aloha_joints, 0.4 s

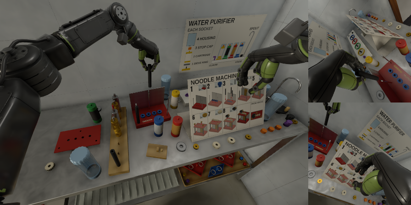R joints 122 69 -88 120 91 -83 43, 422 -259 1175, 0 0 -100, 98 18 0, 22, tips 15 28 124, 24 65 125, 6 66 125, -10 40 66, -21 39 60. L joints 103 14 -91 45 122 -71 -53, 630 38 1111, 11 1 -99, -17 98 -1, 7, tips 15 -36 124, 24 -58 126, 6 -57 124, -10 -43 56, -22 -42 51. Torso joints 429. Base. Head 2 43. Camera 106 0 1403, 72 2 -69, 3 -100 0
[1.790, 0.243, -1.593, 0.779, 2.136, -1.237, -0.925, 0.07, 0.015, -0.036, 0.124, 0.024, -0.058, 0.126, 0.006, -0.057, 0.124, -0.010, -0.043, 0.056, -0.022, -0.042, 0.051, 2.129, 1.196, -1.542, 2.091, 1.589, -1.456, 0.744, 0.23, 0.015, 0.028, 0.124, 0.024, 0.065, 0.125, 0.006, 0.066, 0.125, -0.010, 0.040, 0.066, -0.021, 0.039, 0.060, 0.429, 0.000, 0.000, 0.000, 0.031, 0.759]

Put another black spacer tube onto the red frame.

[1.786, 0.231, -1.630, 0.732, 2.192, -1.257, -0.956, 0.00, 0.016, -0.046, 0.121, 0.023, -0.051, 0.123, 0.006, -0.053, 0.123, -0.010, -0.044, 0.055, -0.021, -0.041, 0.051, 2.129, 1.196, -1.542, 2.091, 1.589, -1.457, 0.744, 0.23, 0.015, 0.028, 0.124, 0.024, 0.066, 0.126, 0.006, 0.066, 0.125, -0.010, 0.040, 0.066, -0.021, 0.039, 0.060, 0.429, 0.000, 0.000, 0.000, 0.030, 0.759]
